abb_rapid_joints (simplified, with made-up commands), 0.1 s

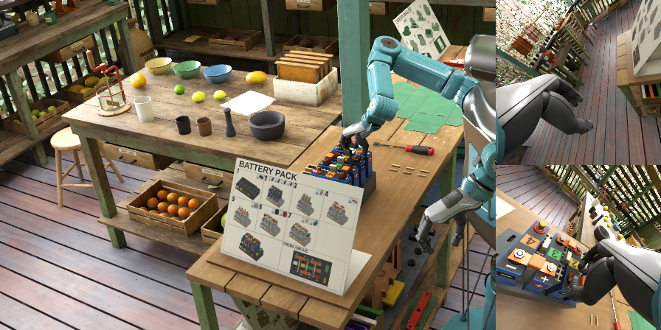R joints 127 39 -113 122 80 -101 133, 457 -230 1040, 0 0 -100, 55 -83 0, 10, tips 17 29 107, 18 65 108, 6 43 74. L joints 6 106 30 105 99 -77 24, 449 431 1195, 0 0 -100, -100 -1 0, 43, tips 15 -18 125, 21 -76 126, 5 -76 126. Torso joints 287. Base. Camera 882 1382 2036, -4 -86 -51, -98 12 -12
T_ROB_R: MoveAbsJ [126.9,38.9,-112.8,122.0,80.4,-101.3,133.5], v10, fine, tool0;
T_ROB_R: g_MoveTo 10.0;
T_ROB_R: Set_thumb [17.4,28.9,106.9];
T_ROB_R: Set_index [17.7,64.7,107.9];
T_ROB_R: Set_middle [6.4,43.3,74.2];
T_ROB_L: MoveAbsJ [5.9,105.7,29.7,105.4,98.7,-76.7,23.7], v10, fine, tool0;
T_ROB_L: g_MoveTo 42.8;
T_ROB_L: Set_thumb [15.4,-17.7,124.7];
T_ROB_L: Set_index [21.1,-75.5,125.7];
T_ROB_L: Set_middle [4.8,-75.6,125.9];
Set_torso [287.3];
Set_base [0.0,0.0,0.0];

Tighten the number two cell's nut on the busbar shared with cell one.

T_ROB_R: MoveAbsJ [127.1,39.0,-112.7,122.0,80.5,-101.4,133.3], v20, fine, tool0;
T_ROB_R: g_MoveTo 7.7;
T_ROB_R: Set_thumb [17.4,30.4,106.3];
T_ROB_R: Set_index [17.7,63.5,108.0];
T_ROB_R: Set_middle [6.4,43.2,74.0];
T_ROB_L: Set_thumb [15.3,-17.9,124.8];
T_ROB_L: Set_index [21.0,-75.6,125.6];
Set_base [0.1,0.1,0.0];
